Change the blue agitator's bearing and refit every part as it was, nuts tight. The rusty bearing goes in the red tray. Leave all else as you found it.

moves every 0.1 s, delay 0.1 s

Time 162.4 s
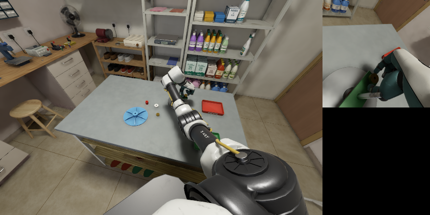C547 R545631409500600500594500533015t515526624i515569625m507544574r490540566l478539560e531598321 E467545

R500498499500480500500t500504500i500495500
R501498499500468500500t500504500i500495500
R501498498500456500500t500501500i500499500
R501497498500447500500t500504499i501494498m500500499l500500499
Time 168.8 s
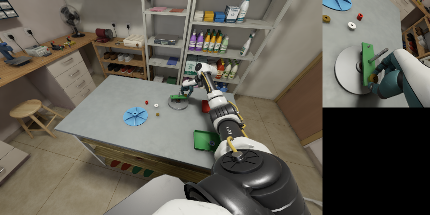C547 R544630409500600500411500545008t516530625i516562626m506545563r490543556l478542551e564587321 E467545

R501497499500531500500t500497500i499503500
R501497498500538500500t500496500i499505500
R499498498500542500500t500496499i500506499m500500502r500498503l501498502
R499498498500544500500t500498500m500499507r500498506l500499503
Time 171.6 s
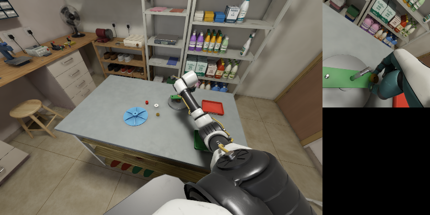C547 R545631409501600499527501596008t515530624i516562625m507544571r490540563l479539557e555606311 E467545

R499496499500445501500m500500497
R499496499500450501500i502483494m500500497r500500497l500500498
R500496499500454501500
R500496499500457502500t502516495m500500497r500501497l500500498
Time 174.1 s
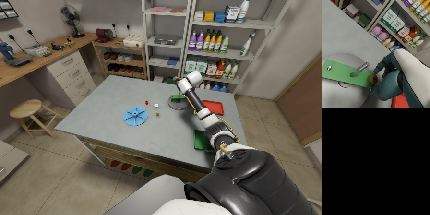C547 R545630409499600500530500596015t515525624i515568626m507543572r491540563l479538557e558605310 E467545

R499500498499557499500l500500501
R498500498499553499500m500500501r499500502l500500501
R498499497499537499500l500500501
R498498497499517499500
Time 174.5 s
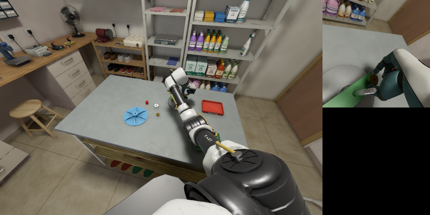C547 R545631409500600500589500546015t515525624i515569626m506543574r490540565l479539559e536601319 E467545

Rr500500501
Rt500499500
hold
R500499499500498500500t500505500i500494500
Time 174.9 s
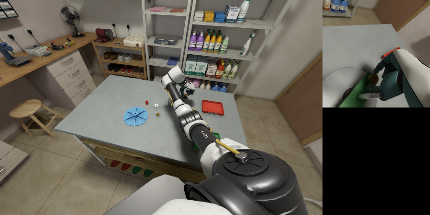C547 R545631408500600500595500532015t515526624i515569626m506543574r490540566l479539559e531598321 E467545

R500498499500495500500
R500498498500488500500t500505500i500494500
R500498498500477501500t500499500i500496500
R501498498500464501500t500505499i501493498r500500499
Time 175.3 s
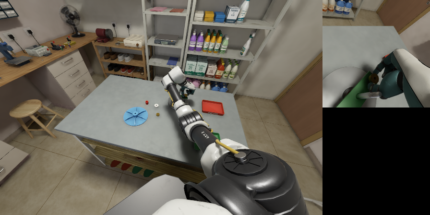C547 R545631408500600499592500540010t515529625i515565626m506543574r490540566l479539559e533599320 E467545

R501498498500452500500t501512496i502487495m500500497r500500497l500501498
R500498498501445500500t501518494i503483493l501500497
R499497499501442501500i502484494m500500497r500500497l501501497
R499496499500442501500i502484495m500500497r500500497l501501497
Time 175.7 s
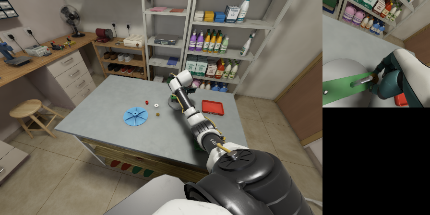C547 R545631408500600499553500585008t516530624i516562625m506543572r490540564l479539558e550606312 E467545

R499496499500444501500m500500497r500500497
R499496498500447501500m500500497r500500497l500500498
R499496498501451501500i503483494m500500497r500501497l500500498
R500496499501454501500
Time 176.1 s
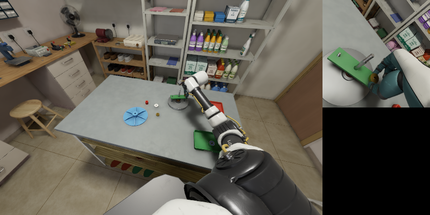C547 R544631408501600499478501597007t515531624i515563625m506543569r490540560l479540554e570599309 E467545

R500496499500456501500t501515496i503482494m500500497r500501497l500501498
R500496499500457501500
R500496499500458501500m500500497r500501498
R499497498500468501500
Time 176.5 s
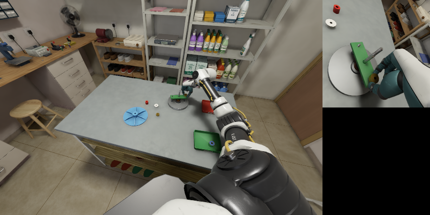C547 R545630409500600500425501566007t515530624i515562625m506544565r490541557l478541552e570591315 E467545

R499497498500484500500t502516495i503483494m500501498r500501499l500501499
hold
hold
hold
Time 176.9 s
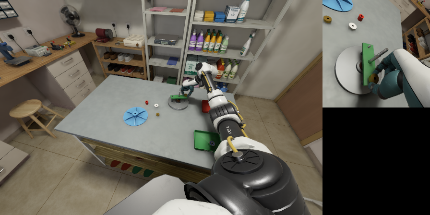C547 R545630408500600499409500542008t514530624i516562625m506544563r490542556l478542551e564587321 E467545

hold
R499489498
R499478498
R500463498
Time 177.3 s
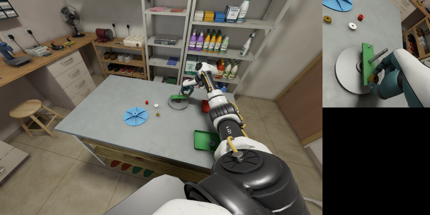C547 R544629408500600499409500542008t514530624i516562625m506545563r490542556l478542551e564587322 E467545

R499454497
R495449493500501500500
R489452487500502500500
R482465479500508500500
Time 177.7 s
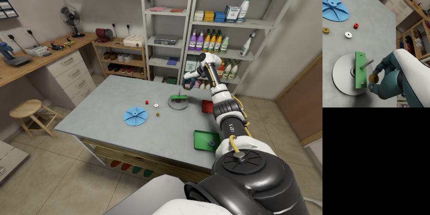C547 R544613408500600500410500543008t514530624i516562625m506545563r490542556l478542551e566582322 E467545

R475480472500513500500
R470497467500516500500
R467509466500517501500t504517495i502484495r499501500
R468521468500518501500
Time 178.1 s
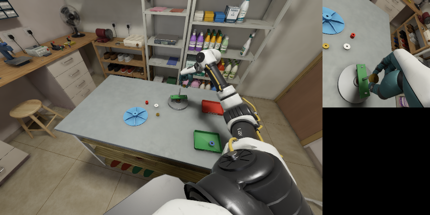C547 R535604398501600500417501556008t514530624i516562625m506545563r490542556l478542551e578583315 E467545

R472530471500519501500
R476537476500519501500
R479540478499518501500
R480540480499518500500
